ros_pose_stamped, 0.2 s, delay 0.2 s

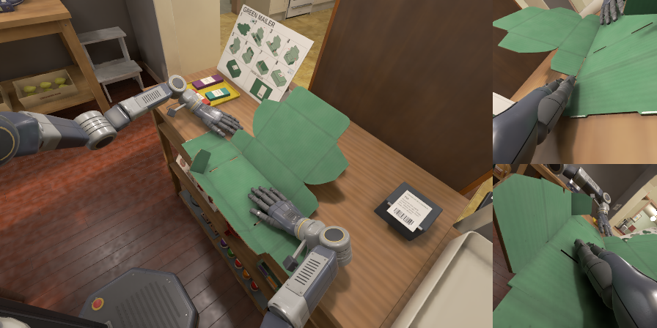R 553 -126 814, 1 34 -94, -2 94 34, 30, tips 55 104 74, 27 143 97, 5 154 101, -17 145 97, -40 123 85. L 629 268 821, 15 -24 -96, -52 81 -28, 30, tips 55 -104 74, 27 -144 97, 4 -153 102, -17 -145 98, -40 -123 85. Base. Camera 262 -302 1485, 44 46 -77, 78 -62 7
right_pose: {position: {x: 0.5528, y: -0.1258, z: 0.8145}, orientation: {x: -0.009, y: 0.985, z: 0.174, w: 0.004}}
right_gripper: {position: 0.0298}
right_thumb: {thumb_x: 0.0554, thumb_y: 0.1039, thumb_z: 0.0741}
right_index: {index_x: 0.0270, index_y: 0.1434, index_z: 0.0972}
right_middle: {middle_x: 0.0045, middle_y: 0.1539, middle_z: 0.1015}
right_ring: {ring_x: -0.0173, ring_y: 0.1447, ring_z: 0.0975}
right_little: {little_x: -0.0401, little_y: 0.1227, little_z: 0.0851}
left_pose: {position: {x: 0.6288, y: 0.2682, z: 0.8208}, orientation: {x: -0.278, y: 0.950, z: -0.138, w: 0.037}}
left_gripper: {position: 0.0299}
left_thumb: {thumb_x: 0.0554, thumb_y: -0.1036, thumb_z: 0.0744}
left_index: {index_x: 0.0270, index_y: -0.1436, index_z: 0.0970}
left_middle: {middle_x: 0.0043, middle_y: -0.1534, middle_z: 0.1017}
left_ring: {ring_x: -0.0174, ring_y: -0.1451, ring_z: 0.0975}
left_little: {little_x: -0.0400, little_y: -0.1227, little_z: 0.0853}
base: {forward: 0.0000, left: 0.0000, turn_left: 0.000}

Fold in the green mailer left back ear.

right_pose: {position: {x: 0.5500, y: -0.1294, z: 0.8007}, orientation: {x: -0.011, y: 0.990, z: 0.140, w: -0.001}}
right_gripper: {position: 0.0148}
right_thumb: {thumb_x: 0.0554, thumb_y: 0.1038, thumb_z: 0.0742}
right_index: {index_x: 0.0270, index_y: 0.1364, index_z: 0.1042}
right_middle: {middle_x: 0.0075, middle_y: 0.1348, middle_z: 0.1175}
right_ring: {ring_x: -0.0183, ring_y: 0.1426, ring_z: 0.1006}
right_little: {little_x: -0.0402, little_y: 0.1227, little_z: 0.0851}
left_pose: {position: {x: 0.6099, y: 0.2483, z: 0.8412}, orientation: {x: -0.276, y: 0.951, z: -0.135, w: 0.040}}
left_gripper: {position: 0.0297}
left_index: {index_x: 0.0268, index_y: -0.1431, index_z: 0.0976}
left_middle: {middle_x: 0.0042, middle_y: -0.1535, middle_z: 0.1014}
left_ring: {ring_x: -0.0175, ring_y: -0.1450, ring_z: 0.0973}
base: {forward: 0.0002, left: 0.0001, turn_left: 0.000}
